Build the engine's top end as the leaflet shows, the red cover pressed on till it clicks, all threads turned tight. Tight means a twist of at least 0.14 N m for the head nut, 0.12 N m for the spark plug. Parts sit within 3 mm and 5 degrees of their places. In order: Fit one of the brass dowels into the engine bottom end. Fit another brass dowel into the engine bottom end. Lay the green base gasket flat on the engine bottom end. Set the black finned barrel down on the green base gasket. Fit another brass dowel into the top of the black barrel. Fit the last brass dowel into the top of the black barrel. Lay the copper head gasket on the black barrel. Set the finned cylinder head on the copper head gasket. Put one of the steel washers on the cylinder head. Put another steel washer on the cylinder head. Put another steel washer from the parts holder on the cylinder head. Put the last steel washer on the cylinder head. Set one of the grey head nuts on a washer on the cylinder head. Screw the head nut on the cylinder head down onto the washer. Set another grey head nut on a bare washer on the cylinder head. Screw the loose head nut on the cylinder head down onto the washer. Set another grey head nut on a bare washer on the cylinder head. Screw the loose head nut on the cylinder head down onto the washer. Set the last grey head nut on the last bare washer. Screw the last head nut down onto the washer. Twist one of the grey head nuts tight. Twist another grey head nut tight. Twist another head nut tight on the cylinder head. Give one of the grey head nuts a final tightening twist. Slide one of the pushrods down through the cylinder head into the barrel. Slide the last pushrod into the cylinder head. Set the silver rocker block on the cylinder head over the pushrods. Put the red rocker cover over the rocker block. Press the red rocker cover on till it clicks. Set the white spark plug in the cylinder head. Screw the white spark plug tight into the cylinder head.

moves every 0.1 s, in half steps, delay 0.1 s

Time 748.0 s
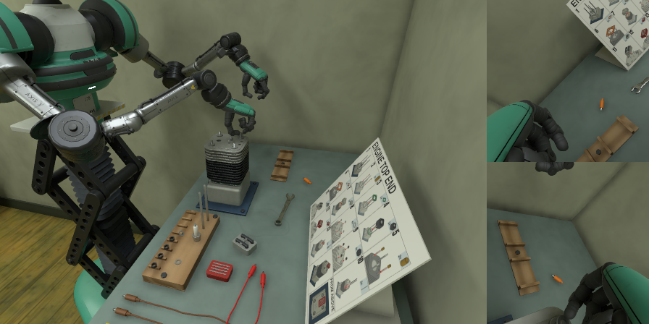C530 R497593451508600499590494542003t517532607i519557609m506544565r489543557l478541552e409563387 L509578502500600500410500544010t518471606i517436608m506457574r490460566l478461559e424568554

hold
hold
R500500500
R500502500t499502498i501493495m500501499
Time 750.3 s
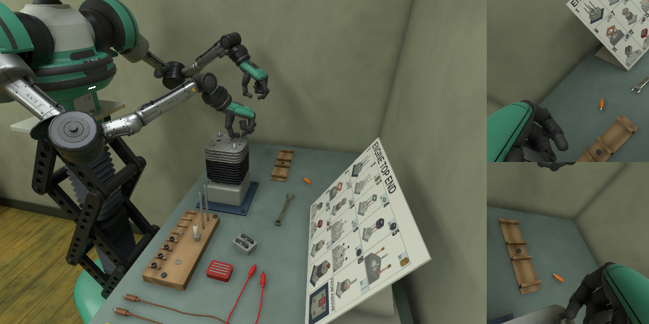C530 R497595451507600499590494542004t517532607i518556608m506545564r489543557l478541552e409563387 L509578502500600500410500544010t518471606i517436608m506457574r490460566l478461559e424568554

Rt500502498i501496498
Rt500501500i500499500
Rt500499500i500501500
Rt500498500i500502500
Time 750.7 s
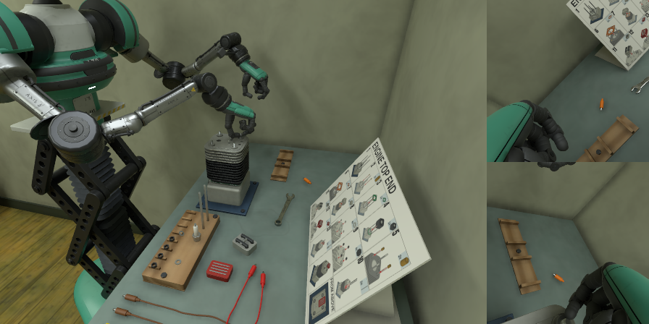C530 R497595451508600499590494542004t517532607i519556609m506545564r489543557l478541552e409563387 L509578502500600500410500544010t518471606i517436608m506457574r490460566l478461559e424568554

Rt500497500i500503499
Rt500496501i500503500
Rt500494501i499504500
Rt500494500
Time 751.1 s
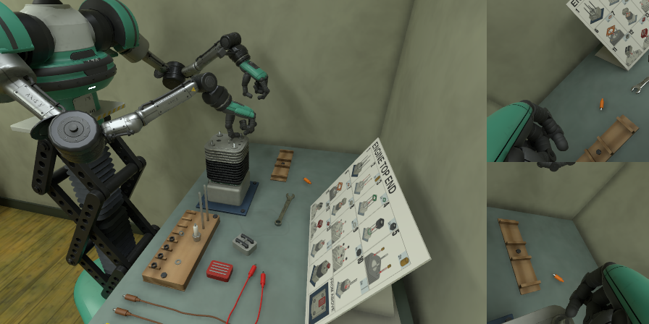C530 R497595451508600499590494542007t517530607i518559608m506545564r489543557l478541552e409563387 L509578503500600500410500544010t518471606i517436608m506457574r490460566l478461559e424568554

Rt500494500
Rt500495500
R498496498t500496501
R498480498
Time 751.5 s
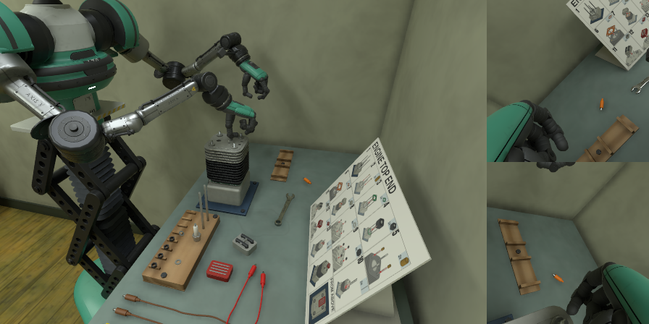C530 R497594451507600499590494542013t517525606i518562608m506545564r489543557l478541552e409563387 L509578503500600500410500544010t518471606i517436608m506457574r490460566l478461559e424568554

R500470500t500499501
R500478500t501504500i500503500m500499504r500500502l501498502
Rt501506499i500502499m500499507r501497504l501498503
Rt500506499m500499507r501497504l501498503
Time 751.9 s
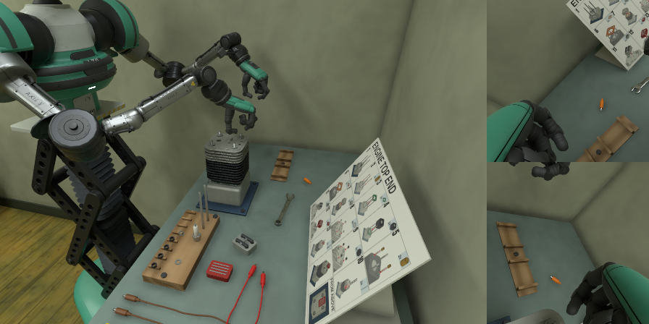C530 R497590451508600499590494542014t517524607i518562608m506545565r490543558l478541553e410562387 L509578502500600500410500544010t518471606i517436608m506457574r490460566l478461559e424568554

Rm500500506r500499503l501499503
R497498490500498500500t500502500r500500502l500500502
R489494469500492500500r500500502l500500502
R478488442498486500500r500500502l500500502
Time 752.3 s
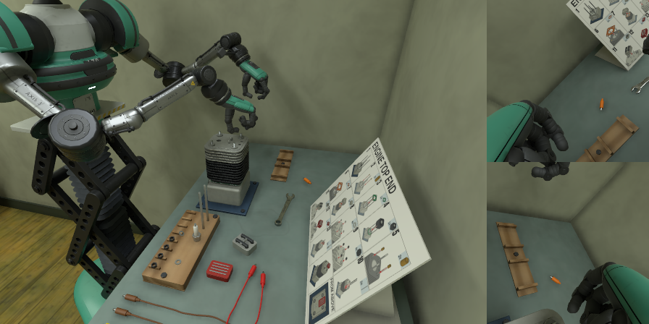C530 R496590450508600499590494543009t517530607i518564608m506544573r490540563l479539557e409562384 L509578503500600500410500544010t518471606i517436608m506457574r490460566l478461559e424568554

R468484415498480502500r500500502
R463486399500476502500r500500502l500500502
R460496392500474502500m500500501r500500502
R460508392498470504500
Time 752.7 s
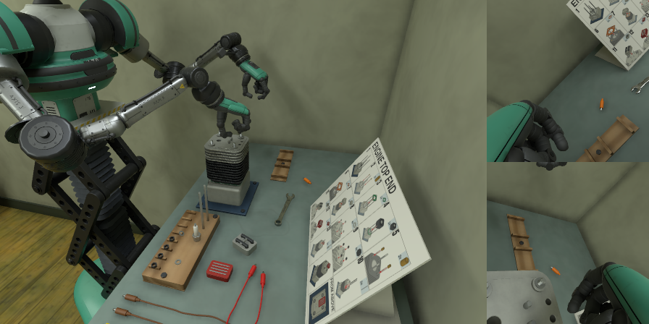C530 R491587435507600499584494554009t518530607i518564608m506544574r490540565l479538559e402562373 L509578502500600499410500544010t518471606i517436608m506457574r490460566l478461559e424568554

R462520394498468504500
R464526395498466504500
R466536395498464504500
R467542397498462504500
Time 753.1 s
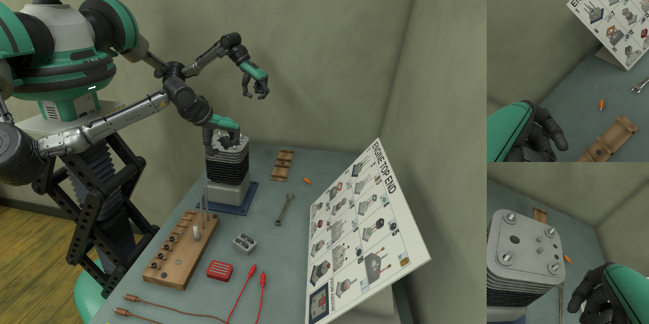C530 R482591413505600499570497572009t518530607i518564608m506544574r490540566l478538560e391560359 L509578502500600499410500544010t518471606i517436608m506457574r490460566l478461559e424568554

R465550401498462504500
R466556407498464502500
R464564413498464502500
R463572420498464502500
